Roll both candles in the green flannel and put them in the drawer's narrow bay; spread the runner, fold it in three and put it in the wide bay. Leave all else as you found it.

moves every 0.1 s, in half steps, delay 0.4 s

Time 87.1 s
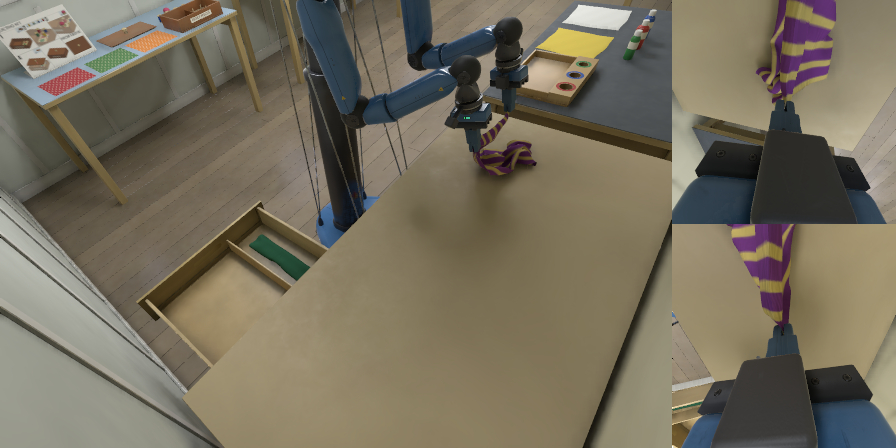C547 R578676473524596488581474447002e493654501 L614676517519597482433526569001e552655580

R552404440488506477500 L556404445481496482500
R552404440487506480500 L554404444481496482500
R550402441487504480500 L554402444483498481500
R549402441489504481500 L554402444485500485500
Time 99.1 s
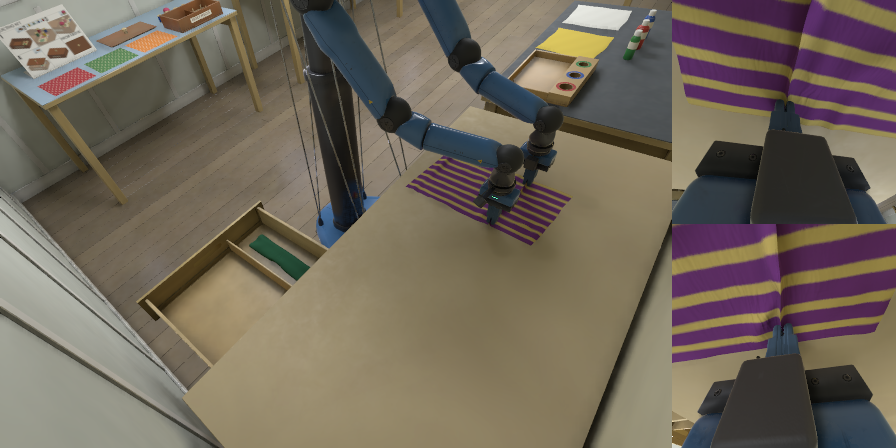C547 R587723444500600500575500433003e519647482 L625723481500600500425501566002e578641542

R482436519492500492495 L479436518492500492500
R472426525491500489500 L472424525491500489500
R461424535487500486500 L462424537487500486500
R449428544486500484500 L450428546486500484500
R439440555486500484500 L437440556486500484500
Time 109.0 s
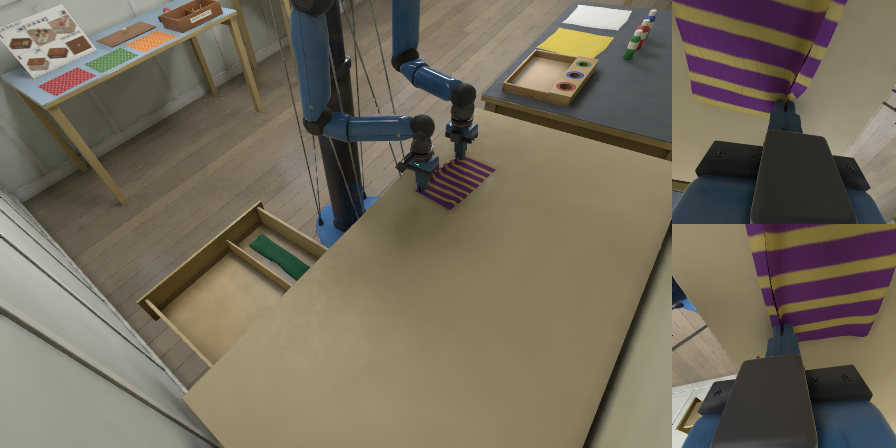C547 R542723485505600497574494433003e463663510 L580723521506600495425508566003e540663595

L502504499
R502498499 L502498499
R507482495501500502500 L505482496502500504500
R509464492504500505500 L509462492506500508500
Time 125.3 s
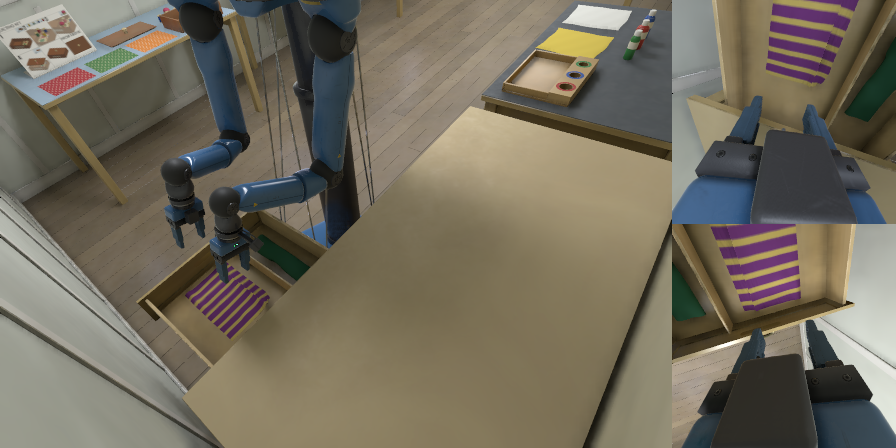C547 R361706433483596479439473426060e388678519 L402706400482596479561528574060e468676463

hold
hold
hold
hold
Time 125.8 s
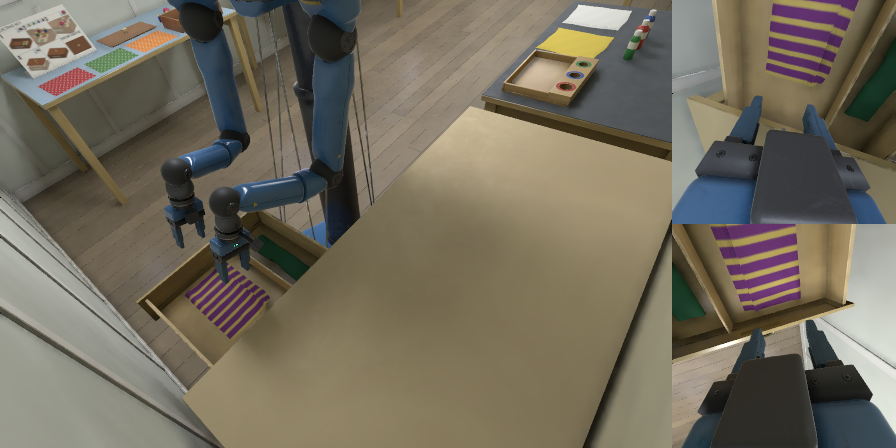C547 R361706433483596479439473426060e388678519 L402706400482596479561528574060e468676463

done
